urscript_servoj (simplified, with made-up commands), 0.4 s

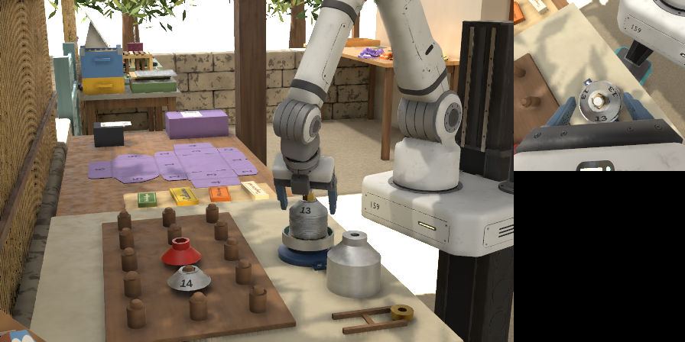R joints -10 25 125 -18 57 -18, 391 -3 99, -38 -33 -87, -66 75 0, 89. Torso joints 509. Camera 1128 961 511, -52 -81 -27, -84 54 -1
servoj([-0.1685, 0.4423, 2.1816, -0.3159, 0.9994, -0.3096])
rq_move(49)
set_torso([0.509])

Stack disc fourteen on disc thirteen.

servoj([-0.1684, 0.4064, 2.1592, -0.3076, 1.0533, -0.3328])
